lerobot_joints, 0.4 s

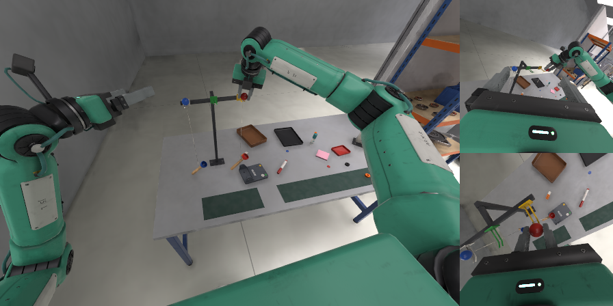R joints 92 39 -75 85 -107 91 69, 739 -245 1293, 38 -1 -92, -40 -90 -15, 28. L joints 43 24 -14 131 -130 69 26, 573 106 1420, 71 -70 -7, -66 -71 25, 110. Torso joints 805. Camera 136 -22 1599, 69 -18 -70, -26 -97 0
{"right_j1.pos": 92.0, "right_j2.pos": 38.5, "right_j3.pos": -74.6, "right_j4.pos": 84.7, "right_j5.pos": -106.7, "right_j6.pos": 91.2, "right_j7.pos": 69.1, "right_grip.pos": 26, "left_j1.pos": 43.4, "left_j2.pos": 23.6, "left_j3.pos": -13.6, "left_j4.pos": 131.1, "left_j5.pos": -129.8, "left_j6.pos": 69.2, "left_j7.pos": 26.3, "left_grip.pos": 100, "t1.pos": 804.9}

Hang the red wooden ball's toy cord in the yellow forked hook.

{"right_j1.pos": 91.7, "right_j2.pos": 36.6, "right_j3.pos": -75.0, "right_j4.pos": 80.1, "right_j5.pos": -107.6, "right_j6.pos": 89.7, "right_j7.pos": 66.6, "right_grip.pos": 0, "left_j1.pos": 43.4, "left_j2.pos": 23.6, "left_j3.pos": -13.6, "left_j4.pos": 131.1, "left_j5.pos": -129.7, "left_j6.pos": 69.2, "left_j7.pos": 26.2, "left_grip.pos": 100, "t1.pos": 804.9}
